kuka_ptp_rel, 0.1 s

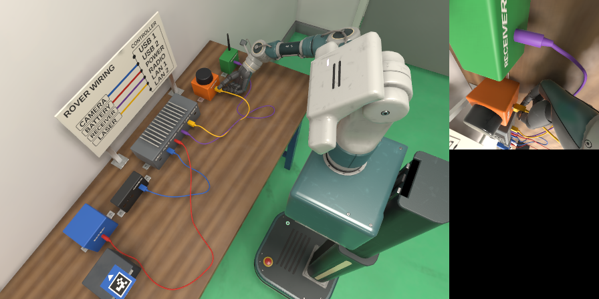R joints 47 65 -71 69 -38 50 -94, 578 -311 865, 48 88 0, 1 -1 -100, 1, tips 15 36 124, 16 58 126, 7 45 62, -10 43 56, -22 41 51. Torso joints 712. Base. Camera 69 303 1804, 32 -35 -88, -85 -52 -11

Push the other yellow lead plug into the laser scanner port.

PTP_REL {A1 0.22, A2 -0.24, A3 0.00, A4 -0.34, A5 -0.15, A6 0.19, A7 0.13}
GRIP(0.5)
